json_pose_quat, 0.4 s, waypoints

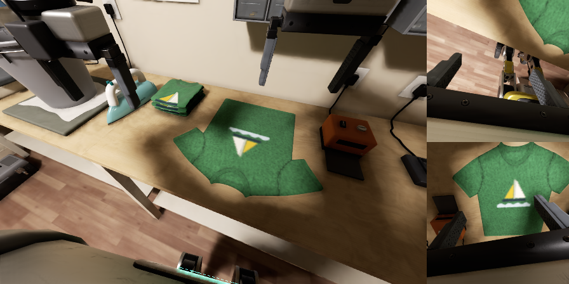R 396 -77 301, 0 0 -100, 0 100 0, 110. L 308 260 279, 0 0 -100, 0 -100 0, 110. Base. Head 12 49. Camera 116 16 428, 64 14 -76, 21 -98 0
{"right": {"position": [0.396, -0.077, 0.301], "rotation": [0.000, 0.001, 1.000, 0.001], "gripper": 0.110}, "left": {"position": [0.308, 0.260, 0.279], "rotation": [0.000, 1.000, 0.001, 0.000], "gripper": 0.110}, "base": [0.000, 0.000, 0.000], "head": [0.209, 0.856]}

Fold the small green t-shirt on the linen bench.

{"base": [0.000, 0.000, -0.086], "head": [0.209, 0.857]}
